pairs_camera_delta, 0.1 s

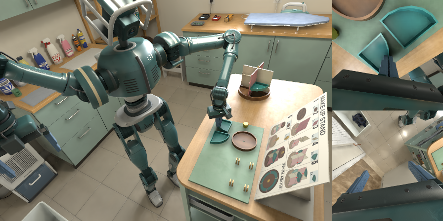R -359 134 529, 14 74 65, 78 -49 39, 110. L 282 74 1047, 14 74 66, -99 17 2, 2. Base. Camera 1667, -14 -74 -65

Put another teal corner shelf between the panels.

R: position x=+0 y=+0 z=+0 | L: position x=-2 y=-10 z=-8 rotation rx=+0.0 ry=+0.0 rz=+0.0 grip=-2
